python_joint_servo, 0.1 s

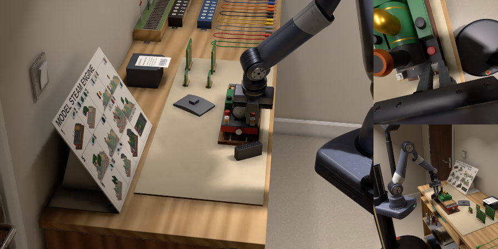R joints -53 30 104 -22 50 110, 335 261 935, 22 -20 -96, -66 -75 0, 13. Torso joints 517. Base. Camera -872 1251 1904, 71 -45 -54, -53 -85 0
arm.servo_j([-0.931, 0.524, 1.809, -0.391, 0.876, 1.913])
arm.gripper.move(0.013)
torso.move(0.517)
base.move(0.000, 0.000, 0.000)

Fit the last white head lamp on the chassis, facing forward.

arm.servo_j([-0.931, 0.530, 1.808, -0.392, 0.870, 1.915])
arm.gripper.move(0.000)
